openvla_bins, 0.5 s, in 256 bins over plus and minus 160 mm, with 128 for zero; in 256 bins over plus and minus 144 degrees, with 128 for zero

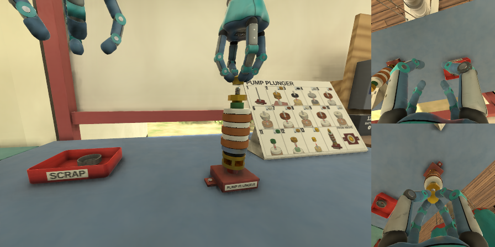R 105 -94 255, 0 98 17, 4 17 -98, 16, tips 0 -15 122, 14 0 122, 0 15 122, -15 0 122. L -137 -109 161, 0 99 17, -76 11 -64, 48, tips 0 30 123, 31 0 123, 0 -31 123, -31 0 123. Base. Head 8 10. Camera 178, 0 -99 -17

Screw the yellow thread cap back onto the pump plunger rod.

128 132 128 128 128 128 3 128 128 128 129 128 129 128 129 129 128 128 128 128 128 128 128 128 128 98 128 128 128 128 128 128 128 128 128 128 128 128 128 128 128 128 128
